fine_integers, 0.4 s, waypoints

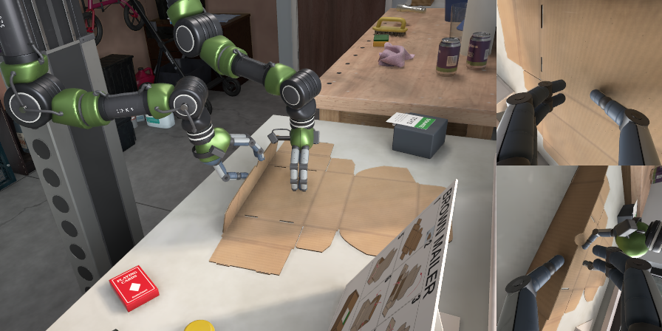R 477 -32 93, 53 55 -65, 45 46 76, 42, tips 0 -32 146, 12 28 147, -12 28 147. L 588 9 31, 11 -51 -85, -17 84 -52, 36, tips 0 25 145, 12 -28 146, -12 -28 146. Base. Camera 882 -860 607, -39 78 -49, 91 40 -8
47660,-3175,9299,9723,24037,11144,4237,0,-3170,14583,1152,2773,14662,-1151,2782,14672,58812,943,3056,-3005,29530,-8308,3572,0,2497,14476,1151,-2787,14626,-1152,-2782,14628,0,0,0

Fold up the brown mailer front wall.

51925,-2931,6799,9787,23936,11182,3588,0,-2507,14490,1152,2705,14584,-1151,2710,14703,58788,750,1960,-2966,29562,-8377,5912,0,4842,14806,1152,-2823,14633,-1151,-2818,14636,-7,26,3
